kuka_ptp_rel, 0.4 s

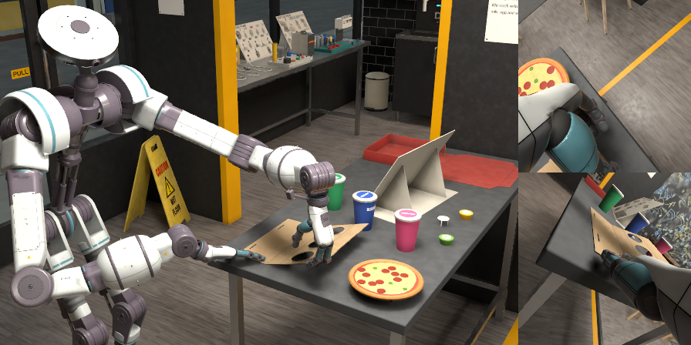R joints 44 28 -51 111 39 -53 -16, 580 85 783, 23 12 -97, 35 92 20, 35, tips 72 128 92, 38 178 119, 6 190 126. L joints 84 23 -53 66 57 -97 22, 822 146 933, -54 7 -84, -82 16 55, 52, tips 21 -22 153, 30 -94 155, 6 -94 154. Torso joints 496. Base. Camera 1665 -1343 1878, -52 77 -37, 83 55 -2

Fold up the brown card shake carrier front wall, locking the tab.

R: GRIP(20.5)
R: SET_index({index_x 0.0, index_y -0.9, index_z 0.9})
L: PTP_REL {A1 1.97, A2 -5.22, A3 -0.69, A4 -12.61, A5 -0.43, A6 -2.15, A7 1.72}
L: GRIP(52.4)
